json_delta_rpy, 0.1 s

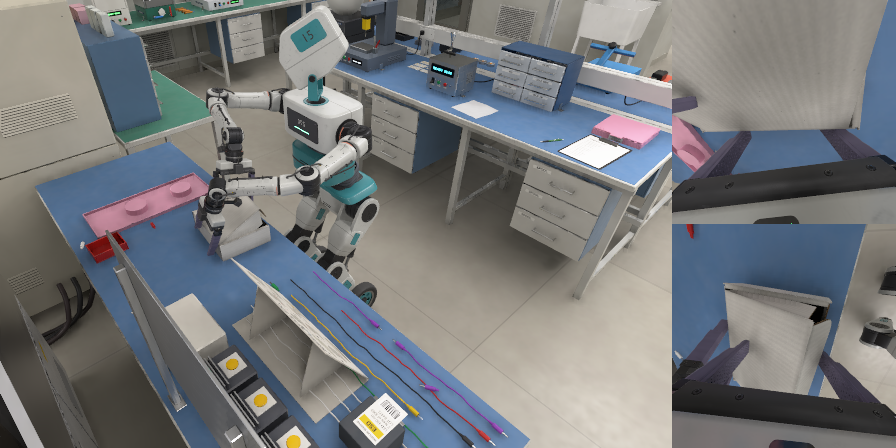R 501 16 912, 26 20 -94, -97 9 -25, 127. L 669 64 850, 22 -32 -92, 16 95 -28, 124. Base. Camera 1107 1333 1909, -51 -60 -62, -76 65 0

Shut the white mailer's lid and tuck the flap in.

{"right": {"position": {"x": 4.9, "y": -0.1, "z": 0.4}, "rotation": {"roll": 0.1, "pitch": 1.4, "yaw": 0.2}}}
